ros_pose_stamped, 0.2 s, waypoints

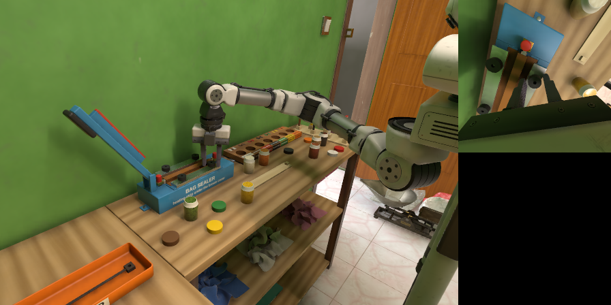R 729 184 85, 0 -1 -100, -79 -62 1, 34. Base. Camera 149 743 495, 61 -67 -42, -73 -68 4
pose: {position: {x: 0.7292, y: 0.1837, z: 0.0849}, orientation: {x: 0.900, y: -0.437, z: 0.004, w: 0.006}}
gripper: {position: 0.0341}
base: {forward: 0.0000, left: 0.0000, turn_left: 0.000}

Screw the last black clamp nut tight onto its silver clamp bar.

pose: {position: {x: 0.7290, y: 0.1836, z: 0.0855}, orientation: {x: 0.979, y: -0.202, z: 0.002, w: 0.007}}
base: {forward: -0.0002, left: -0.0004, turn_left: 0.000}
